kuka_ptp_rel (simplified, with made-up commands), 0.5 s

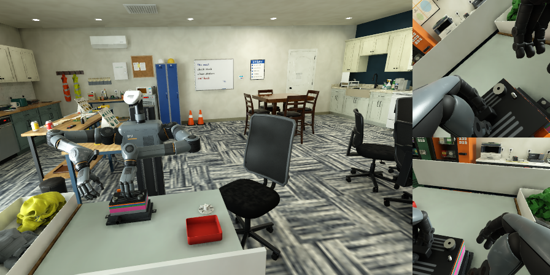R joints 55 91 -58 132 65 -42 88, 557 -165 952, 2 53 -85, 99 -14 -7, 45, tips 17 16 123, 26 77 125, 6 77 125, -15 78 121. L joints 76 43 -73 115 47 -85 86, 560 -29 922, 1 0 -100, -100 6 -1, 11, tips 17 -31 124, 25 -59 125, 6 -59 124, -13 -57 122. Torso joints 561. Base. Camera 1587 236 1491, -95 14 -28, 15 99 -4

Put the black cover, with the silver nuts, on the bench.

R: PTP_REL {A1 -0.02, A2 0.09, A3 0.02, A4 0.09, A5 -0.02, A6 0.03, A7 0.04}
R: GRIP(44.8)
L: PTP_REL {A1 0.48, A2 0.09, A3 0.69, A4 0.24, A5 0.77, A6 -0.66, A7 -0.22}
L: GRIP(0.0)
L: SET_thumb({thumb_x -0.1, thumb_y -1.2, thumb_z -1.0})
L: SET_index({index_x 0.0, index_y 1.7, index_z -0.8})
L: SET_middle({middle_x 0.0, middle_y 1.1, middle_z -0.7})
L: SET_ring({ring_x 0.0, ring_y 1.4, ring_z -1.4})
